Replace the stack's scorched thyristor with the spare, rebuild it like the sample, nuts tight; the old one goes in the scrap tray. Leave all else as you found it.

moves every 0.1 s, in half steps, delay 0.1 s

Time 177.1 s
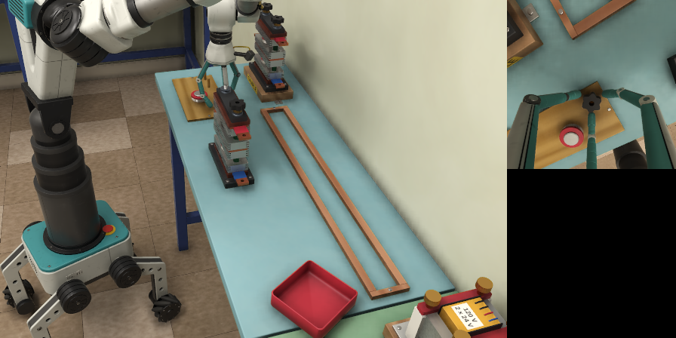C539 R482704580500600500433500426046t500471700i526514699m475515700e492582506

R499422490
R499396478500504500500
R505380459500528500500
R509376440500556500500e450480391
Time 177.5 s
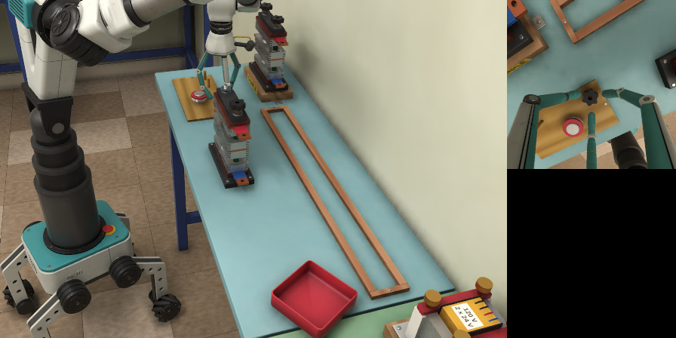C539 R482692578500600500432500427046t500471700i526515699m475515700e487577497

R512384420498592500500e442488380
R512396404498620500500e435498373
R514410389498638500500e431512370
R517418383498646500500
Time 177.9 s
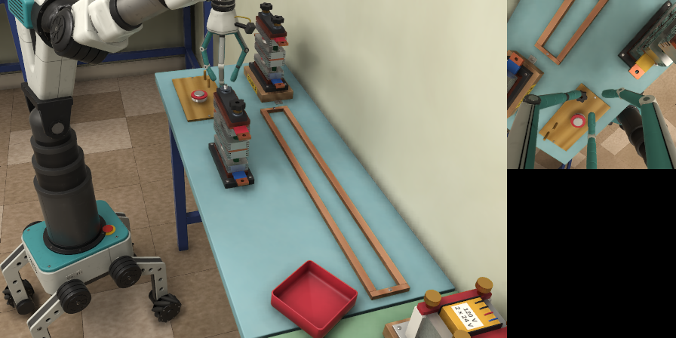C539 R485674565500600501405500470046t500471700i526515699m475515700e476576476

R517424379498648500500
R519428377498648500500
R519430377498648500500
R518430375498650500500
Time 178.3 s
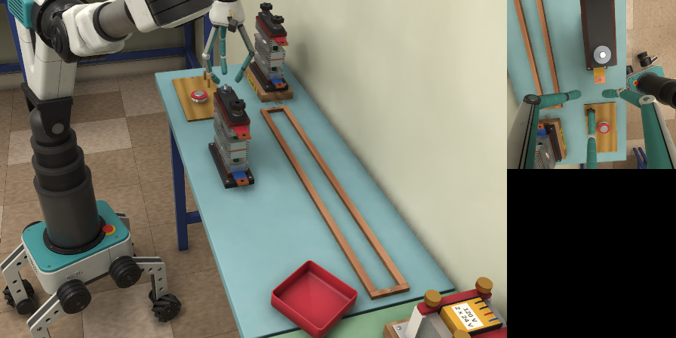C539 R488661545500600501413500550046t500471700i526515699m475515700e464582456

R519428377498650500500
R520428374496650501500
R520434372496650502500
R520450372498644500500
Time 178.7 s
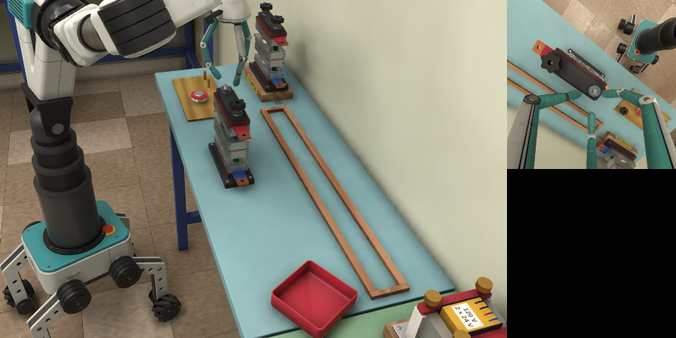C539 R492650525500600501479499598046t500471700i526515699m475515700e448583444

R516494387498612500500
R513538410498574500500
R507562443498536500500e469520478
R504560471t500503500i497499500m503498500
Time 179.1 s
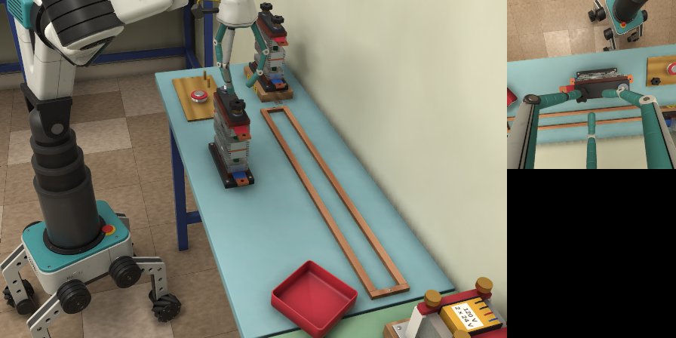C539 R494650507500600501538499592046t500471700i526515699m475515700e434581440

R499540490t500505500i493496500m505497500
Rt500505500i496498500m505497500
Rt500505500i496497500m505497500
Rt500505500i496498500m505497500
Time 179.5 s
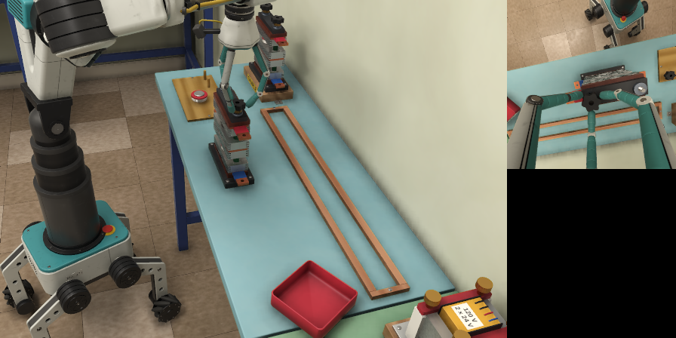C539 R495657504500600500541500591035t500476700i520512699m479512700e434583439

Rt500507498i491495497m509494497
Rt500513495i483491494m518490493
Rt500517493i478487491m523487490
Rt500516495i479488492
hold
R498496500500498500500
R498496500500494500500
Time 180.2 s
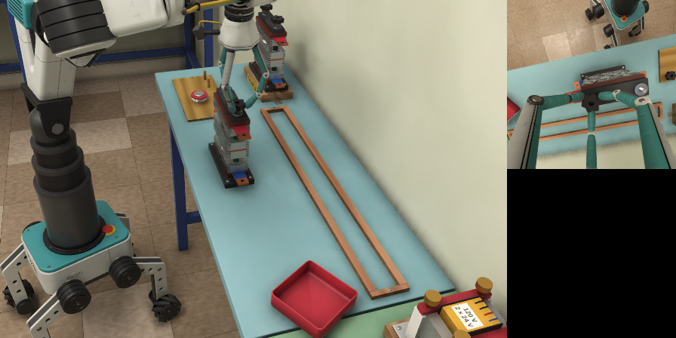C539 R495657504500600500541500591030t500479698i518511699m481511699e434583439

R496496502500490500500
R496496502500484500500
R496496502500478500500
R498496500500474500500
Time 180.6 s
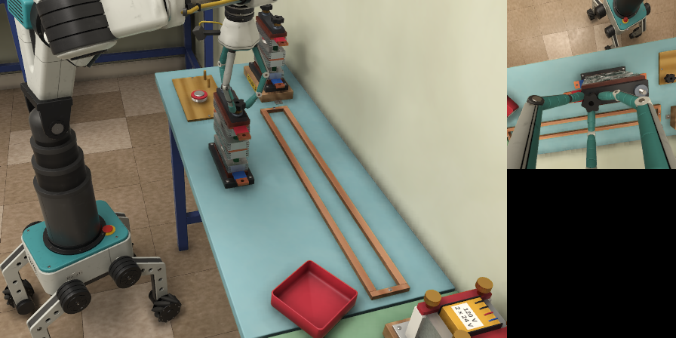C539 R495657504500600500536500593030t500478699i518511699m481511699e434584438

R498496500500472500500
R496498501500470500500
R496498502500468498500
R496496502500466498500
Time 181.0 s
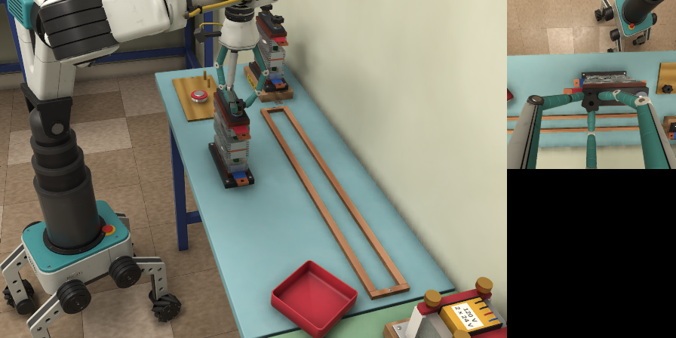C539 R495657504500600500520500598030t500478699i518511699m481511699e435586438

R498496502500464500500
R498496502500462500500
R498498502500460500500e511526493
R496498501500456500500t500517495i478486491m524488491
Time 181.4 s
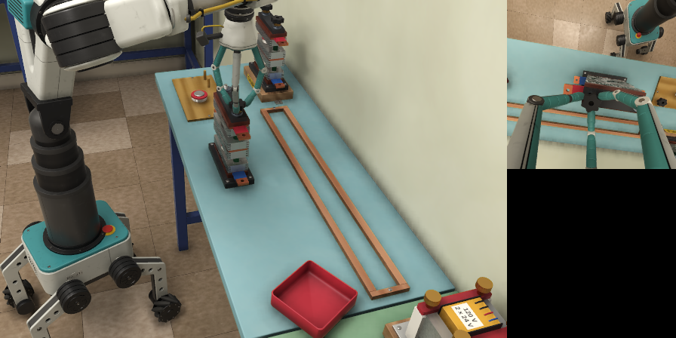C539 R495657504500600500500500600030t500478699i518511699m481511699e436588437

R496496501500456500500t500520494i475485490m526486490
R496496502500466500500t500522493i472483488m529484488
Rt500516495i480487492m522488492
hold
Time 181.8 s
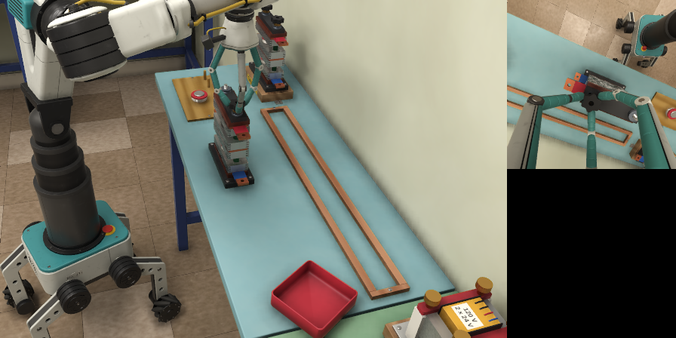C539 R495657504500600500478500598030t500478699i518510699m481511699e438591436

Ri480488492m522489492
Rt500517495i478487491m523488491
Rt500520494i475486490m526486490
R498498500500474500500t500524492i471483487m531483487
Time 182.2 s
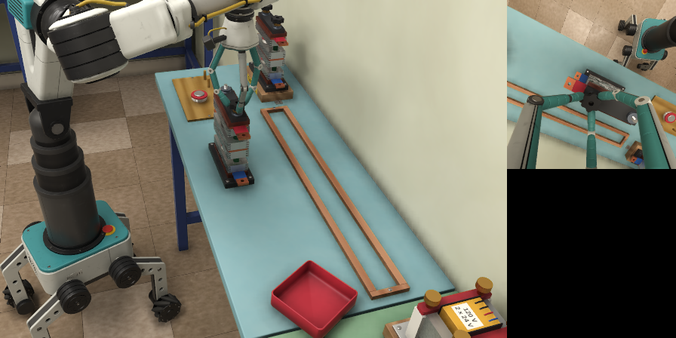C539 R495657504500600500477500597030t500478699i518510699m481511699e438591436

R498496500500426500500
R498496502500382500500t500523492
R496496502500356498500t500520493i475485489m527486489e523554489
R496496502500346498500t500515496i480488492m521488492
